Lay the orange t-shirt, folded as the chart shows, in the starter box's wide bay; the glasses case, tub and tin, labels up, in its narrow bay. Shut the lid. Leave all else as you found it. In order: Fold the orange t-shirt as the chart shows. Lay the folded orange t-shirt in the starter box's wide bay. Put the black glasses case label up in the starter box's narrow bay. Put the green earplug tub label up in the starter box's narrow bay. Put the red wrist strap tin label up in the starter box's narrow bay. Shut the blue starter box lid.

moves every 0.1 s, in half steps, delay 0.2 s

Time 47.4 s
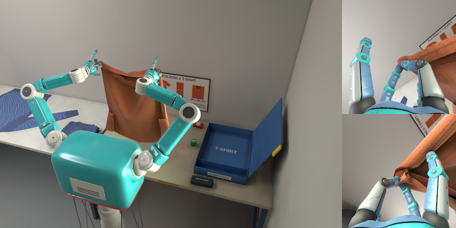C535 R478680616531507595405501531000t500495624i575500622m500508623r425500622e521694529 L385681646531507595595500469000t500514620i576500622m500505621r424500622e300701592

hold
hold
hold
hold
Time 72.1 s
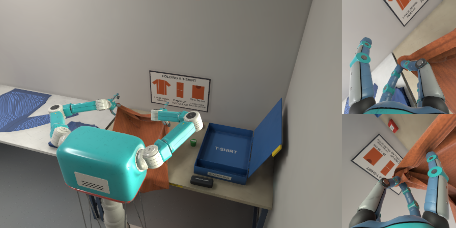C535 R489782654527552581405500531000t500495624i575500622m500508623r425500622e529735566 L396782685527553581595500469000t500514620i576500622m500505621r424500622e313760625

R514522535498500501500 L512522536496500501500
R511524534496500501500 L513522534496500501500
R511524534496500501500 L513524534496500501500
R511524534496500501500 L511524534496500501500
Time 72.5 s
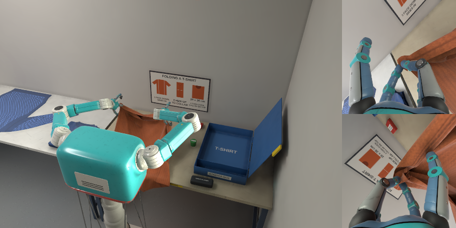C535 R492788662526555579405500532000t500495624i575500622m500508623r425500622e526739569 L399788693526555579595500469000t500514620i576500622m500505621r424500622e318763627

R513524534496500501500 L511524534
R511526532496500501500 L511524534496500501500
R511526532496500501500 L511526534
R511526534496500501500 L511526534496500501500
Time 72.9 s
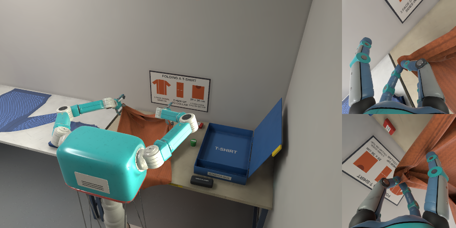C535 R495795670526558577405500532000t500495624i575500622m500508623r425500622e522744573 L401795701525558578595500469000t500514620i576500622m500505621r424500622e324765628

R511526532496500501500 L511526532496500501500
R510524530496500501500e474514517 L512524530496500499500
R509522527 L511522526
R507516523498500501500 L507518523498500501500
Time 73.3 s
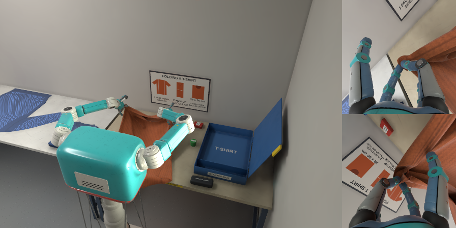C535 R497801677525560576405500532000t500495624i575500622m500508623r425500622e518747576 L404801708525560576595500469000t500514620i576500622m500505621r424500622e329766629

R505512515 L503512516
R502506508 L502504508
L501500502
hold
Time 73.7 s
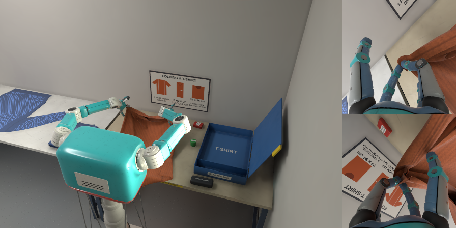C535 R499806683525562575405500532000t500495624i575500622m500508623r425500622e513750579 L406806713525562574595500469000t500514620i576500622m500505621r424500622e335768630

hold
hold
hold
hold
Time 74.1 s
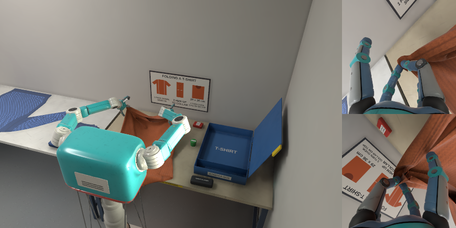C535 R499806683525562575405500532000t500495624i575500622m500508623r425500622e513751579 L406806714525562575595500469000t500514620i576500622m500505621r424500622e336768630

R500496500
hold
hold
hold
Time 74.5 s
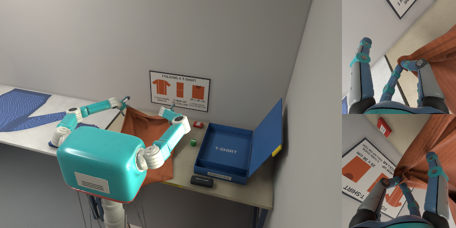C535 R499806683525562575405500532000t500495624i575500622m500508623r425500622e513751579 L406806714525562575595500469000t500514620i576500622m500505621r424500622e336768630

hold
hold
hold
hold
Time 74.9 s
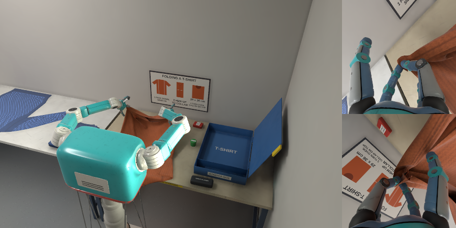C535 R499806683525562575405500532000t500495624i575500622m500508623r425500622e513751579 L406806714525562575595500469000t500514620i576500622m500505621r424500622e336768630

R499496496 L499496496
R498496494 L498496494 B502500501
R497496490 L497496490 B504500501
R497498490 L497498490 B505500501
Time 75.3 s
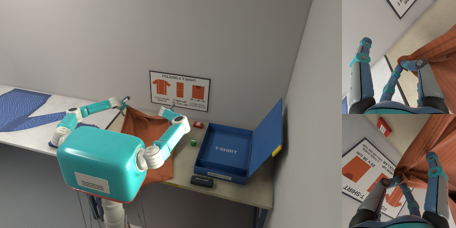C535 R499806683525562575405500532000t500495624i575500622m500508623r425500622e513751579 L406806714525562575595500469000t500514620i576500622m500505621r424500622e336768630

R496498487 L494498487 B506500500
R496496482 L492496482 B508500500
R493496479 L493496479 B509500500
R493498479 L493498479 B510500500
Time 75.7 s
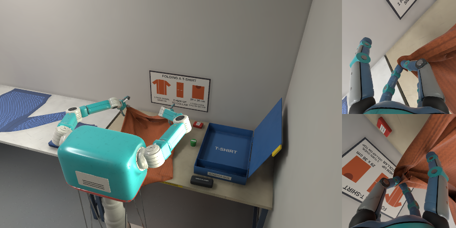C535 R499806683525562575405500532000t500495624i575500622m500508623r425500622e516750581 L405806714525562575595500469000t500514620i576500622m500505621r424500622e334768632

R493498477 L493498477 B512500500
R490496476 L492498475 B513500500
R491498473498500501500 L491498473498500501500 B513500500
R492496469 L488498470 B514500500
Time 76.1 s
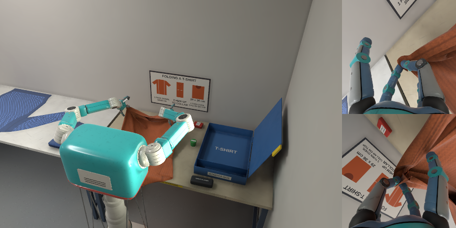C535 R499806683525562575405500532000t500495624i575500622m500508623r425500622e519750583 L406806714525562575595500469000t500514620i576500622m500505621r424500622e332769635

R489496468 L490496470 B515500500
R490498470 L490498470 B516500500
R490498470e512490492 L489498468 B516500500
R490498470 L489498468 B516500500
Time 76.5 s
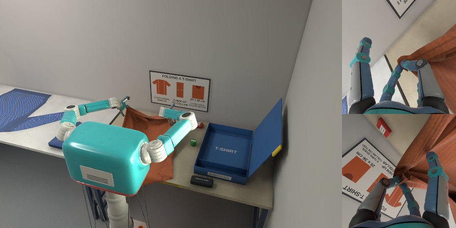C535 R499806683525562574405500532000t500495624i575500622m500508623r425500622e526748588 L406806714525562574595500469000t500514620i576500622m500505621r424500622e328769641

R489496468 L489494468 B517500500
R489498466 L489498468 B516500500
R490498470 L488498470e479494494 B516500500
R488496468 L489496468 B516500500
